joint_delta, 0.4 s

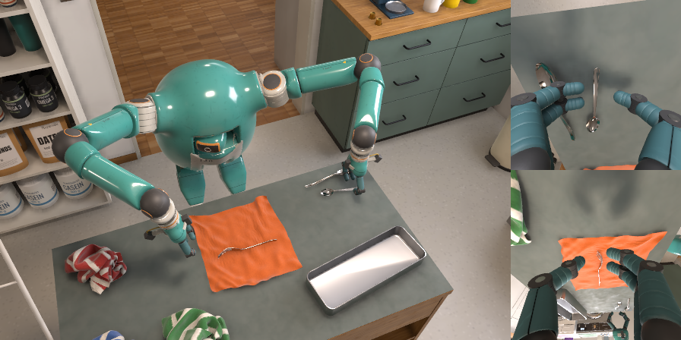R joints 141 73 -109 92 -52 73 39, 542 -191 989, -1 26 -96, -100 1 1, 30, tips 0 -24 146, 12 23 147, -12 23 146. L joints 100 104 -75 115 -78 81 27, 432 395 889, -1 0 -100, 99 -12 -1, 38, tips 0 32 132, 12 -23 130, -12 -23 131. Torso joints 388. Base. Camera 1252 -234 2101, -62 21 -76, 33 94 -1

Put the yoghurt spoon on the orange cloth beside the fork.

R500500500500500500500501t500500500i500500500m500500500 L495499498501496494501488t500492498i500503500m500503500 B500500500
